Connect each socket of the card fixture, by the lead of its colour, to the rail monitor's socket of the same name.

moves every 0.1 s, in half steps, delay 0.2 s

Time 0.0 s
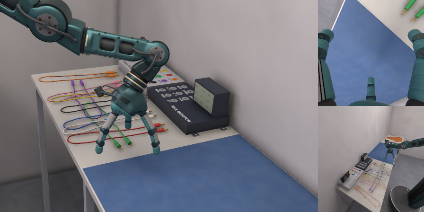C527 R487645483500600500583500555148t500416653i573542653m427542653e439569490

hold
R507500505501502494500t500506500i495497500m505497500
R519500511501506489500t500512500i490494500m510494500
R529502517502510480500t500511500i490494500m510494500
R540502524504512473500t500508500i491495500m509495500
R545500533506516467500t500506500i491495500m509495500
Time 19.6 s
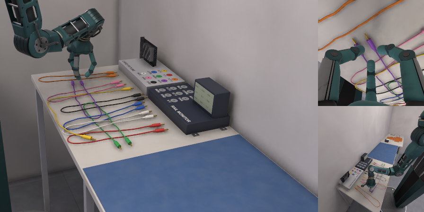C527 R432660624500600500578500438030t500477653i520512653m480511653e406607561

R499520502
R500512500t500503500i497498500m503498500
R500512500t500504499i495497498m505497498
Rt500511496i487492494m513492494
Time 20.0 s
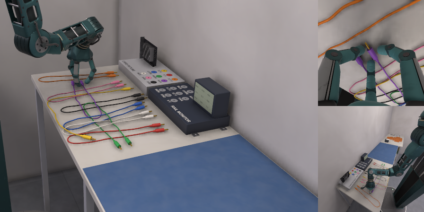C527 R431667625500600500578500438029t500477652i520512652m480511652e406607561

R501510498t500517493i480489489m520489489
Rt500514493i483490490m517490490
Ri483490490m512493493
Rt500510495m510494494
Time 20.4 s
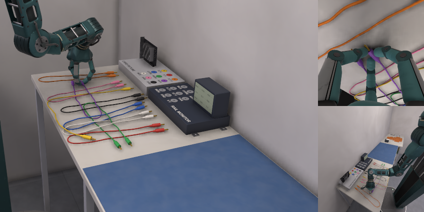C527 R431668626500600501579500438011t500485650i513508650m490506648e406607561

hold
Ri482489489
hold
hold
hold
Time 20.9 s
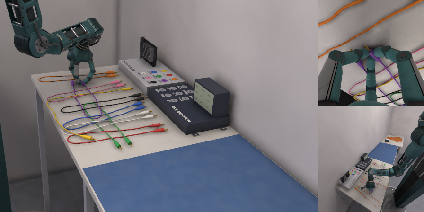C527 R431668625501600500578500438009t500486649i513508650m491505648e406607561

Ri482489489m510495495
R499502497i482489489m510496495
R499498497i482489489m510496495
R499494497i482489489m510496495
R501490498i482488488m510496494
R501488498500502500500t501510495i482488488m510496494
R501486498502506501500t501510495i482488488m511496494
R503476488500512500500t501510495i482488488m511496494
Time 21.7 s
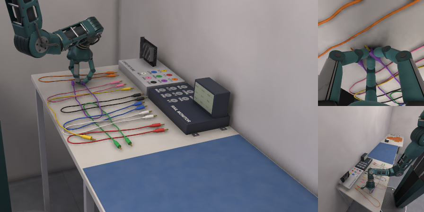C527 R432667625500600500578500438009t500486649i513508650m491505648e406607561

R508466477500520500500t501509495i482488488m511497494
R516464460500532500500t501509496i482488488m510497494
R520466444500542500500t501509496i482488488m510497494
R526468431500554500500t501509496i482488488m510497495
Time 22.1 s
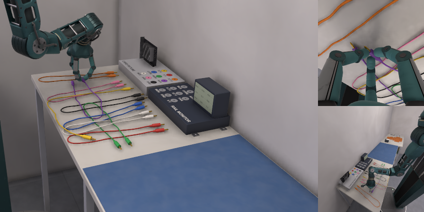C527 R433661622500600501571500429008t500487649i513508650m492505648e403608556

R530470421500562500500t501509495i482487487m511498494
R534474410498570499500t501509495i482487487m511498494
R539480399498576499500t501509495i482487487m511498494
R542486391498578499500t501509495i482487487m511498494
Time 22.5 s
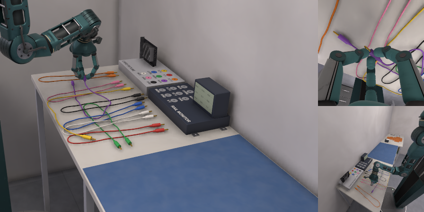C527 R439654606500600501535501407008t500487650i513508650m492505649e393608546

R542492387498578499500t501509495i482487487m510498494
R543496385498578499500t501509495i482487487m510499494
R543498385497578501500t501509495i482487487m510499495
R543498385497578501500t501509495i481487487m510499495
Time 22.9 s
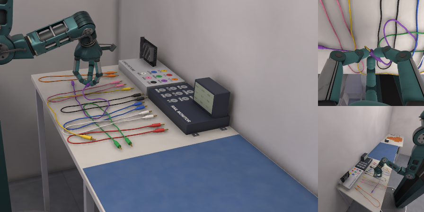C527 R446651586500600501485501401008t500487649i513507650m492505649e383607544

R545500383497574498500t501509495i481487487m510499495
R546500382497564498500t501508495i481487486m510499495
R547500380497556498500t501508495i481487486m510499495
R546502382497550498500t501508495i481486486m510499495
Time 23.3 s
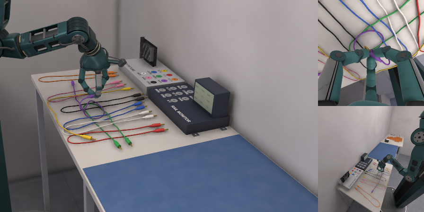C527 R456651558500600501430501429008t500487649i513507650m491505648e381607552

R547502383495546497500t501508496i481486487m510500496
R548502381495546497500t501508496i481486486m510500495
R547500380498546496500t501508496i481486486m510500496
R546500382498544496500t501508496i481486486m510500496
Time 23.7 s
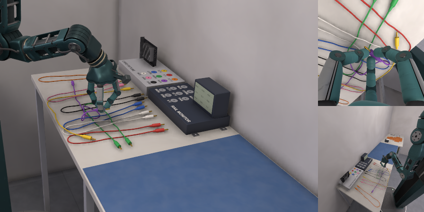C527 R465651536502600500410502456008t500487649i513507649m491505649e389608553

R547500383498542496500t501508496i481486486m510500496
R549498384494532494500t501507497i482487487m512499494
R551496385493522493500t501506497i483488487m512499493
R550496387491512492500t501506497i483488487m512499493
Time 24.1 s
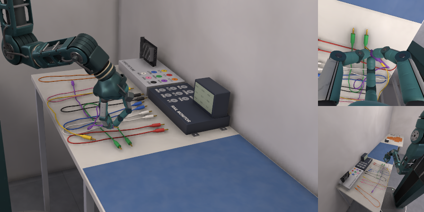C527 R476651507504600499401504491007t500489648i511506649m490506650e405608544

R551494388489504491500t501506497i482488487m513499493
R551494388489500491500t501506497i482488487m513499494
R550494390488498492500t501505497i482488487m513499493
R546494399488500492500t501505497i483488487m513499493
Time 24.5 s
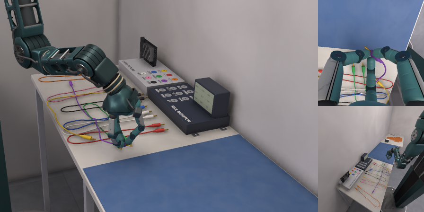C527 R487650483510599492401510498007t500489649i511506649m490506649e418604530

R544494410491500492500t501505497i483488487m513499493
R537494421493500493500t501505497i483488487m513499493
R530494431494500494500t501505498i483488488m513499494
R524496444494500494500t501505498i483489488m514499493
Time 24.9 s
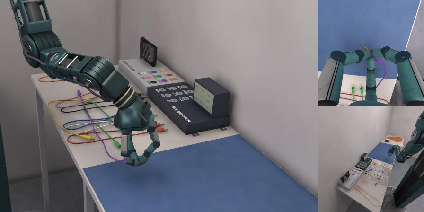C527 R496649464515598487401514497007t500489648i511506649m490506649e425598520

R520496458t501505498i483489488m514499493
R511498476t501505497i482488487m514499493
Rt501505497i482488487m514499493
Rt501505497i482489487m514499493
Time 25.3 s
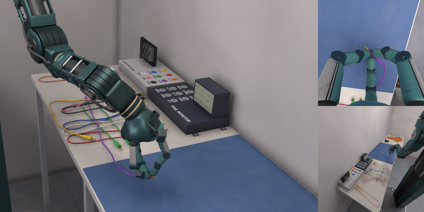C527 R502648450518597483402518497007t500489649i511506649m490506649e432590509

Rt501505498i483489488m514499493
Rt501505498i482489488m514499493
Rt501504498i482489487m514499493
R501492503498500499500t501505498i482489487m514499493
